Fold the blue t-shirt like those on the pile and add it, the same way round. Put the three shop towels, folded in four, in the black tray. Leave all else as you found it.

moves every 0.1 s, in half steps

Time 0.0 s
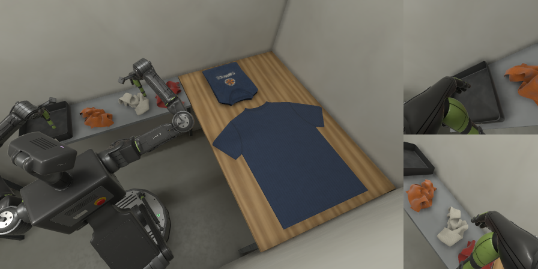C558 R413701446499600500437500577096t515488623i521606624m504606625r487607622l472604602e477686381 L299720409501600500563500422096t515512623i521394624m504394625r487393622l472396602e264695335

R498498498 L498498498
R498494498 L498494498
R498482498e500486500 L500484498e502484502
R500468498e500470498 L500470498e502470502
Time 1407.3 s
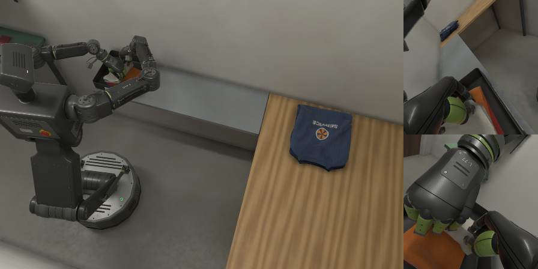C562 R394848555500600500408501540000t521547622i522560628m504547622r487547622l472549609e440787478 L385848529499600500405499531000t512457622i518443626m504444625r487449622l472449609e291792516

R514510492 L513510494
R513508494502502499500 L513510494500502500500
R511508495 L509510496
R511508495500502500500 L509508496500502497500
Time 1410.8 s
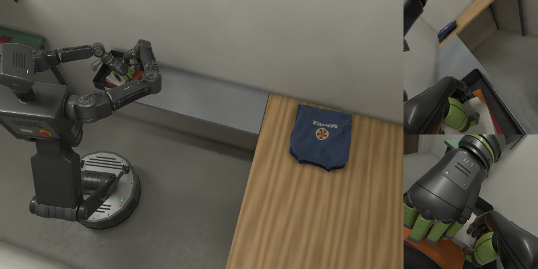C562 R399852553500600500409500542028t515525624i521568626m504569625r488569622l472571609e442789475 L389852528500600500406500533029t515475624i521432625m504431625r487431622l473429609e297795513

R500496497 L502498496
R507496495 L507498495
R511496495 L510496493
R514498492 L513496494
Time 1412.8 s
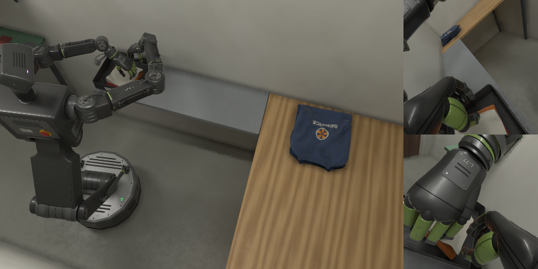C562 R408837550500600500409500542028t515525624i521568626m504569625r488569622l472571609e447782470 L398837525500600500406500533029t515475624i521432625m504431625r487431622l473429609e305787512

R496476498 L496476498
R497478500 L496480498
R497484500 L496484498
R494486499 L496488498
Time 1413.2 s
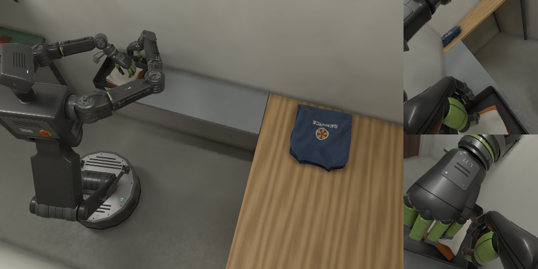C562 R407833551500600500409500542028t515525624i521568626m504569625r488569622l472571609e447781470 L398833525500600500406500533029t515475624i521432625m504431625r487431622l473429609e304785513

L497492500
hold
hold
hold
R501490494500502500500t500488500i500512500m500512500r500511500l501510500 L489490495500496500500t500513500i500487500m500487500r500489500l500488500
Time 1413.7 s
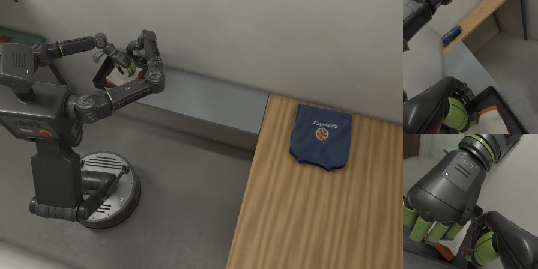C562 R407833551500600500409500542028t515525624i521568626m504569625r488569622l472571609e447781470 L398833525500600500406500533029t515475624i521432625m504431625r487431622l473429609e304784513

R502482489500504500500t500479500i500521500m500520500r500517500l499521499 L483484493500494500500t500521500i500479500m500480500r500480500l500481500
R503474483500506500500l500518499 L474478491502494499500i500482500
R503470480500508500500m500509500r500511499 L469474490502492499500m500491500r500490499e463482517
R505466477500510500500 L463470489500490500500t500503500m500497500l500498499e460480516
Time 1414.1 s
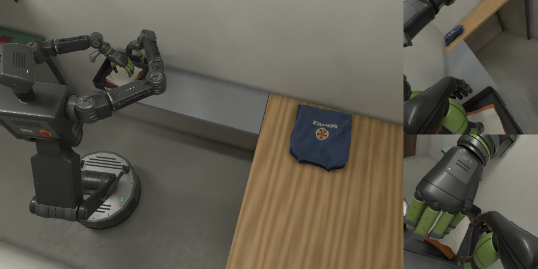C562 R408828548500600500411500546068t515505624i521588626m504588625r488586622l472591608e449779467 L393829524500600501404500528069t515495624i521411625m504412625r487412622l473410609e297782516

R506466474500510500500 L460468489500488500500e457476516
R508468473500510500500 L460470492500488500500r500499500
R506472471500510500500 L458474493500488500500
R507472468500512500500 L458476496499486498500
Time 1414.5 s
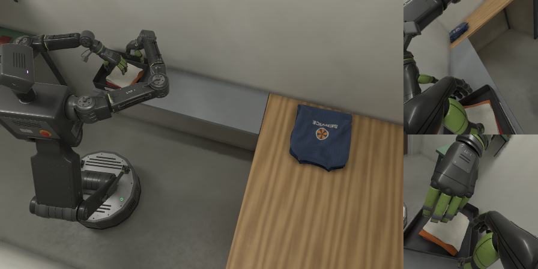C562 R410822542500600500415500553070t515504624i521589626m504589625r488590621l472591608e453776460 L385823522500600501402500520070t515496624i521411625m504411625r487410621l473412610e287777519

R506476467500514500500 L456478497497486500500
R506480467500516500500 L454478498498486501500
R506480464500516500500 L456478500500486500500
R505480462500516500500 L456480500500484500500
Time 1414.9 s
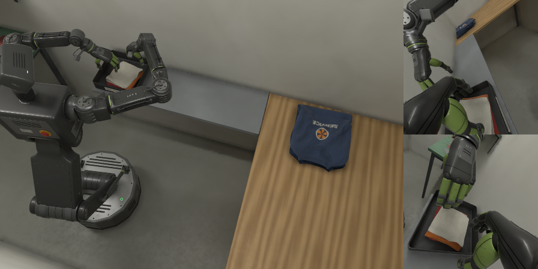C562 R412818535500600500422500562070t515504624i521589626m504589625r488590621l472591608e456774451 L376819522500600500400500509070t515496624i521411625m504411625r487410621l473412610e276774521

R505480462500518500500 L456482500500484500500
R505482459500518500500 L454482501500484500500
R507484458500518500500 L452482502500484500500e459476497
R506484457500518500500e508488453 L452482502500484500500e458478496
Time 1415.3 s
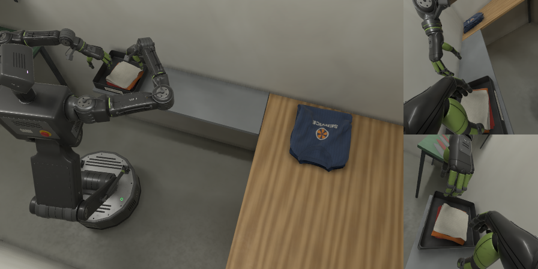C562 R414814527500600501431500572070t515504624i521589626m504589625r488590621l472591608e459774441 L366815523501600501400501497070t515496624i521411625m504411625r487410621l473412610e266770521

R505484455499518498500 L452484502500484500500
R505484455500518500500 L452484505500484500500
R504490453498516501500 L450488506498484501500
R505488452500516500500 L450486506500484500500
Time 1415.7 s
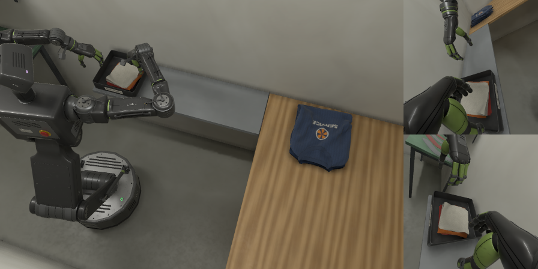C562 R415812517500600500441500581070t515504624i521589626m504589625r488590621l472591608e460772430 L356812524500600500401500484070t515496624i521411625m504411625r487410621l473412610e256768519

R506490449500518500500 L449488507500486500500
R504494450500516500500 L451490508500486500500
R503494456499514498500 L456492507500486500500
R503496466499512498500 L465496505500490500500
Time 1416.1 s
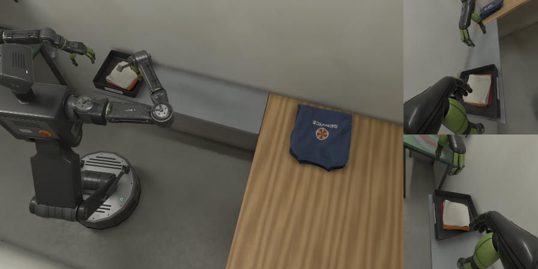C562 R417810507500600500451500587070t515504624i521589626m504589625r488590621l472591608e460771418 L346810525501600501404501474070t515496624i521411625m504411625r487410621l473412610e246767516

R501498474498508501500 L475498506498492501500
R498498484498504501500 L485498503
R498498494
hold
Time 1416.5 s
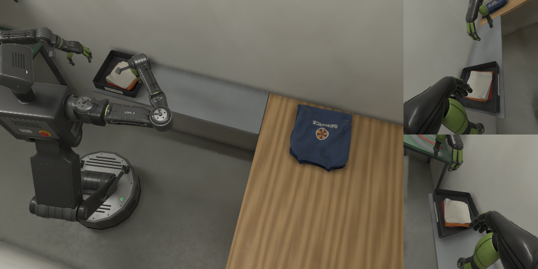C562 R417810504500600500455500589070t515504624i521589626m504589625r488590621l472591608e459771415 L343810526500600500405500470070t515496624i521411625m504411625r487410621l473412610e243767515

hold
hold
B500495495
B501487485
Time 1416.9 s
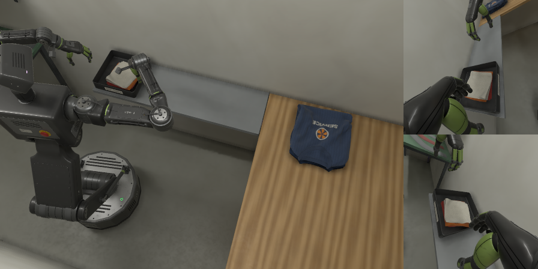C562 R417810504500600500455500589070t515504624i521589626m504589625r488590621l472591608e460771414 L344810526500600500404500471070t515496624i521411625m504411625r487410621l473412610e245767516

B501478474
B501470464
B501462455
B501455448
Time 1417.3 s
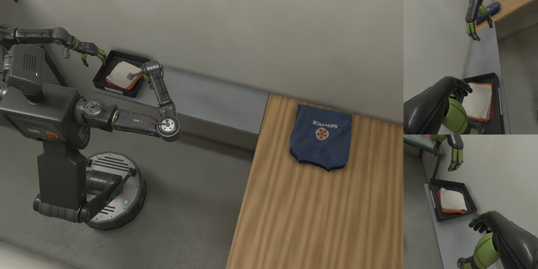C562 R437810493500600499464501593070t515504624i521589626m504589625r488590621l472591608e470771399 L366810523500600500402500481070t515496624i521411625m504411625r487410621l473412610e267767522

B501449441
B501445436
B501442432
B501441430
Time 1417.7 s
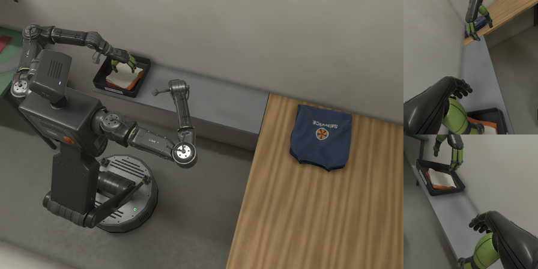C562 R472810467500600500483500598070t515504624i521589626m504589625r488590621l472591608e486771368 L407810510500600500400500499070t515496624i521411625m504411625r487410621l473412610e309767528

B500440430
L496498498502500499500 B500442432
B500445436
B501449440
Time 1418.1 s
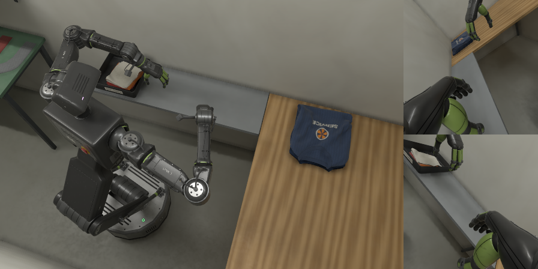C562 R502811431499600500503500600070t515504624i521589626m504589625r488590621l472591608e496771333 L448810486500600501402500520070t515496624i521411625m504411625r487410621l473412610e355767525

B501454446
B501461454
B501469464
B501477473
